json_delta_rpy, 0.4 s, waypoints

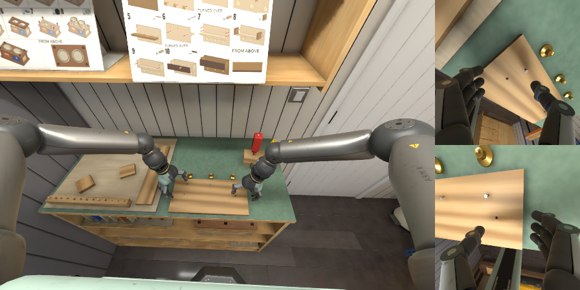R 489 -108 919, -1 24 -97, 1 -97 -24, 83, tips 0 -51 145, 23 50 147, 0 50 146, -23 50 147. L 506 216 937, 1 -20 -98, 71 -68 15, 84, tips 0 52 145, 23 -50 147, 0 -50 147, -23 -50 147. Base. Head 2 47. Camera 136 4 1638, 68 3 -73, 4 -100 0

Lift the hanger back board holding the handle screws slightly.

{"right": {"position": {"x": 0.1, "y": -0.6, "z": -0.8}, "rotation": {"roll": 0.0, "pitch": -0.1, "yaw": -0.2}, "thumb": {"thumb_x": 0.0, "thumb_y": 0.4, "thumb_z": -0.4}, "index": {"index_x": 0.0, "index_y": 0.0, "index_z": -0.2}, "middle": {"middle_x": 0.0, "middle_y": -0.2, "middle_z": 0.3}, "ring": {"ring_x": 0.0, "ring_y": 0.0, "ring_z": -0.2}}, "left": {"position": {"x": -5.7, "y": 5.5, "z": 2.6}, "rotation": {"roll": -0.1, "pitch": -5.3, "yaw": -25.5}, "grip": 0.67, "thumb": {"thumb_x": 0.0, "thumb_y": 0.2, "thumb_z": -0.1}, "index": {"index_x": 0.0, "index_y": 0.2, "index_z": 0.2}, "middle": {"middle_x": 0.0, "middle_y": -0.3, "middle_z": 0.0}, "ring": {"ring_x": 0.0, "ring_y": -0.1, "ring_z": -0.1}}, "base": {"forward": 0.0, "left": 0.1, "turn_left": 0.0}, "head": {"pan": -0.1, "tilt": 0.0}}
